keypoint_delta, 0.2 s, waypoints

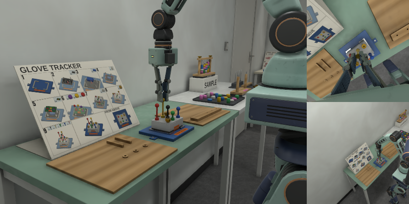R 37 191 965, 1 100 2, 82 -2 57, 13. Base. Camera 1147, 0 22 98, 100 -1 0

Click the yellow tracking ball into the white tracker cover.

R501506502502499500492500492 B500501500
